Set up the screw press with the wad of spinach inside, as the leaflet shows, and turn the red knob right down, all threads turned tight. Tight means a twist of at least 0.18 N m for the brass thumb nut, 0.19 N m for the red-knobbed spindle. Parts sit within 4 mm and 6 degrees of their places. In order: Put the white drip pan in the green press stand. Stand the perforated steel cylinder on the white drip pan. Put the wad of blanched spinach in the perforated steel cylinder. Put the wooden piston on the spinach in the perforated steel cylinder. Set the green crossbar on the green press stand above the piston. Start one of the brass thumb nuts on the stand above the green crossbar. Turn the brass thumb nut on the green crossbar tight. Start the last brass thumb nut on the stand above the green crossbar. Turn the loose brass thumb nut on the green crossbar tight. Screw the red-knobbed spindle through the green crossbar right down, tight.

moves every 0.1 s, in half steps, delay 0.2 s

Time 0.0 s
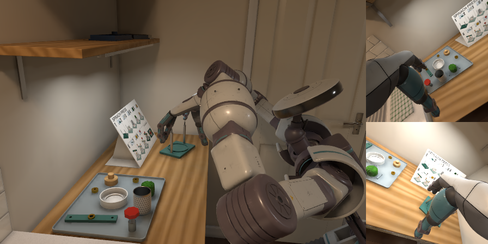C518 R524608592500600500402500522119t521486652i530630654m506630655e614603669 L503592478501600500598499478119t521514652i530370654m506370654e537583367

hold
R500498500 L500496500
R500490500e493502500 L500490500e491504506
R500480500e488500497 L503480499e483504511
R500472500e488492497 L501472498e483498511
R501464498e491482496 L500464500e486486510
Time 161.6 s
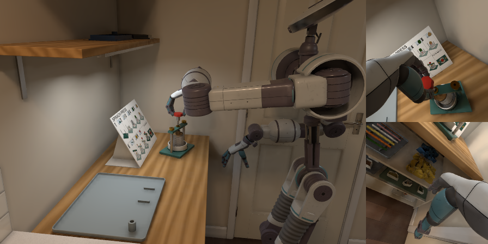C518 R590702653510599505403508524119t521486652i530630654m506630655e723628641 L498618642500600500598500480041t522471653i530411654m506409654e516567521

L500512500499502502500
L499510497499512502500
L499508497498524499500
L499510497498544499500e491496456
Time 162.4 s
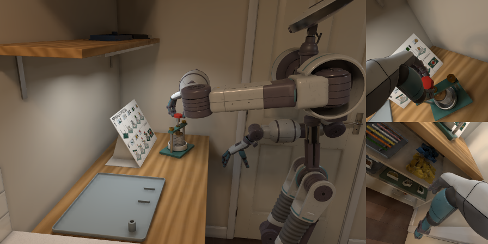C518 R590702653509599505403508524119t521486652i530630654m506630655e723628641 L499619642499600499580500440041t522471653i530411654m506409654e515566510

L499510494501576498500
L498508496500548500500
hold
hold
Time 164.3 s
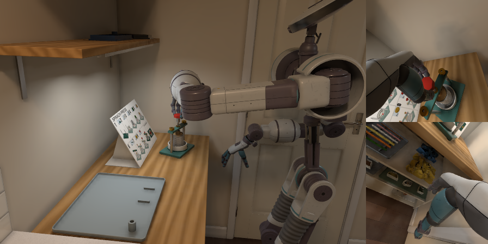C518 R590702653509599505403508524119t521486652i530630654m506630655e723628641 L499618642499600501540501408045t522475653i530410654m506408654e514565502

L497504508511500505500t500503499i500495500m500495500
L492504509511500505500t500507499i500491500m500492500
L469506506t500507499m500493500
L448504506m500497500e499496504
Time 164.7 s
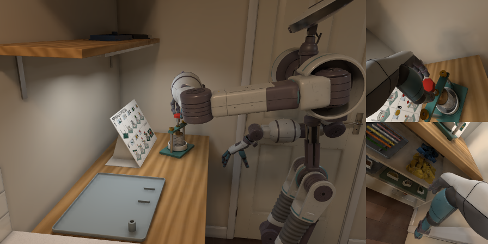C518 R590702653509599505403508524119t521486652i530630654m506630655e723628641 L498618643496600508540509409058t522482653i530405654m506403654e515568500

L445504518e498492521
L454502532t499495500m500501500e500494536
L473504547t500493500e502500547
L494502556t502492501e503500553
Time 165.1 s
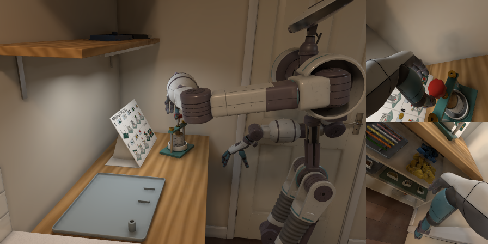C518 R590702653510599505403508524119t521486652i530630654m506630655e723628641 L487619646496600509540510409070t519490652i530401654m506400654e514567503

L517502554502500501500t504492501e505502549
L535502548t507493501e505502539
L555502529t509497501
L560504507t509502501
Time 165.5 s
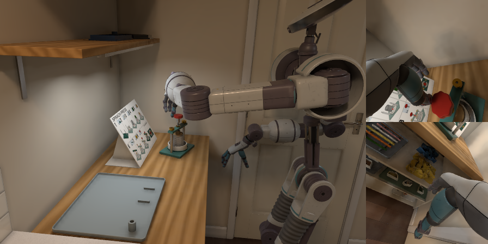C518 R589702653509599505403508524119t521486652i530630654m506630654e723628641 L488619657496599510539510409058t516479653i530401654m506400654e515567513

L555504482t507506501
L542504463t504509500
L523502451t500509500
L505502446t497508500e496496449
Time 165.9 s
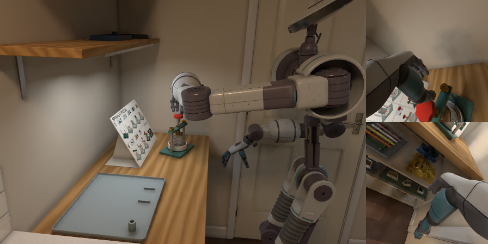C518 R590702653509599505403508524119t521486652i530630654m506630655e723628641 L499619655496599510540511409057t527478653i530401654m506400654e515568510

L486504450t495506500
L467502459t494504500
L456502476t493500500
L448502494t494497499
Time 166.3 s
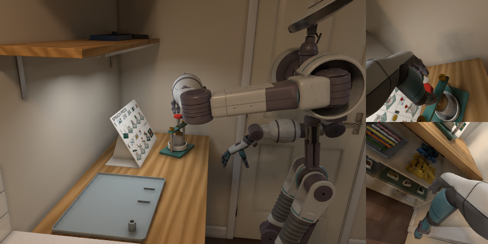C518 R590702653509599505403508524119t521486652i530630654m506630655e723628641 L497619645496599510540511409068t525488653i530401654m506400654e515568500

L453502517t496495499
L461502534t498494500
L476502547t500493500
L493502553t502493500e502494554
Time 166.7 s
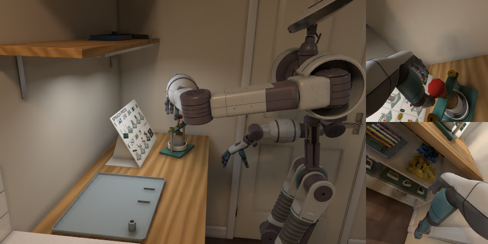C518 R590702653509599505403508524119t521486652i530630654m506630655e723628641 L487619646496599510540510409067t518488653i530401654m506400654e515568503

L515502553t504494500e503494550
L534502547t506495501e504498541
L552504527t508498501
L560504507t509503501
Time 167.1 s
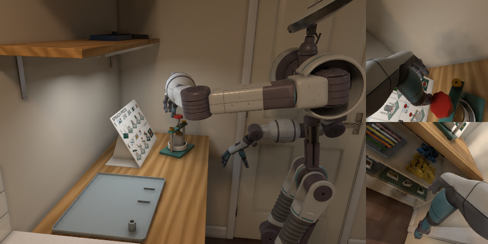C518 R590702653510599505403508524119t521486652i530630654m506630655e723628641 L488620657496599509539510409057t515478652i530401654m506400654e515567513

L555504482t508507501
L543504464t505510501
L522502450t501510501
L505502446t497509500e497498447
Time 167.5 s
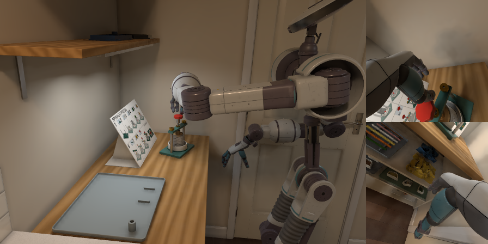C518 R590702653509599505403508524119t521486652i530630654m506630655e723628641 L499620655496599510540510409057t527478653i530401654m506400654e515568510

L486504450t495506500e497494450
L473504458t493504500
L478504476t493500499
L489502491t494497499
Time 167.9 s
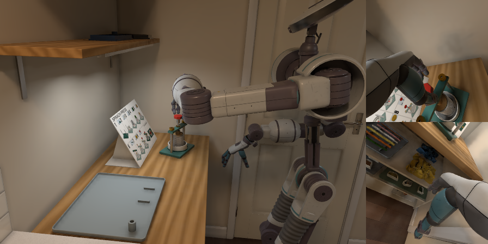C518 R590702653509599505403508524119t521486652i530630654m506630655e723628641 L498620645496599510540511409068t525488654i530401654m506400654e515568500

hold
Lt497496500
L497498501t498495500
L477498502
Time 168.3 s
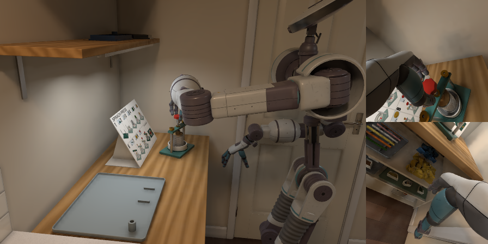C518 R590702653509599505403508524119t521486652i530630654m506630655e723628641 L496620644496599510540511409067t520488653i530401654m506400654e515568499

L457498503t500494500
L450498517t501493500
L458500534t501492500
L475502548t503492500
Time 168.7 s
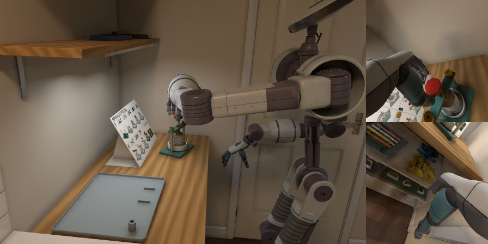C518 R590702653509599505403508524119t521486652i530630654m506630655e723628641 L490620644496599510540510409066t518487653i530401654m506400654e515568501

L494502556e503494553
L515500553t505495500
L535498545t506497500
L550502526t507500501
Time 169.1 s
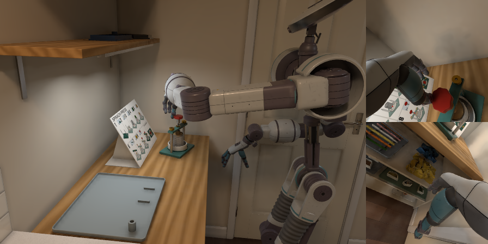C518 R590702653509599505403508524119t521486652i530630654m506630655e723628641 L487620654496599509539510409058t517478653i530401654m506400654e515567511

L557504505t507505501
L553504482t505508501
L542504463t502510501
L521502451t499509501e495498451
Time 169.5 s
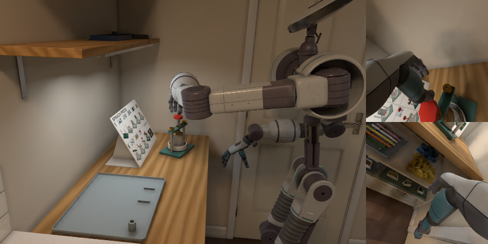C518 R590702653509599505403508524119t521486652i530630654m506630655e723628641 L497620657496599509540510409055t525476653i530401654m506400654e515568512

L504502447t497508500
L484502448t496506500
L467504456t494504499
L455502474t493500499
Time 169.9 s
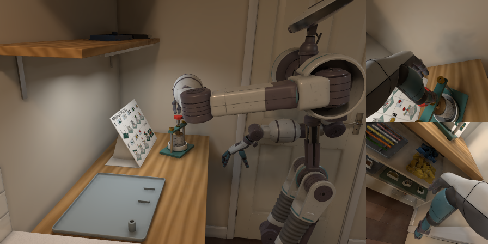C518 R590702653509599505403508524119t521486652i530630654m506630655e723628641 L499620647495599510540511409066t527486654i530401654m506400654e515568502

L447502493t494497499
L451502515t496495500
L461502534t498494500
L476502547t500493500e501492549
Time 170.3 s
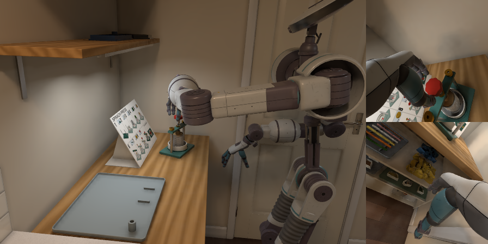C518 R590702653509599505403508524119t521486652i530630654m506630655e723628641 L489621644496599510540510409068t519489653i530401654m506400654e515568501

L493500553t503493500
L513500552t505494501
L534502547t507495501
L552502527t508498501
